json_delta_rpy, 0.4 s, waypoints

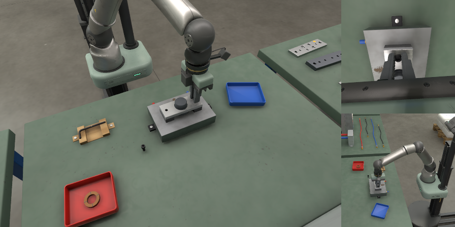R 575 217 944, 0 0 -100, 100 5 0, 12. Camera 990 -27 1443, -59 22 -77, 39 92 -4

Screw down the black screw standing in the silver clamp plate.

{"arm": {"position": {"x": 0.2, "y": -1.0, "z": 0.1}, "rotation": {"roll": 0.1, "pitch": 0.1, "yaw": -14.5}, "grip": 0.23}}
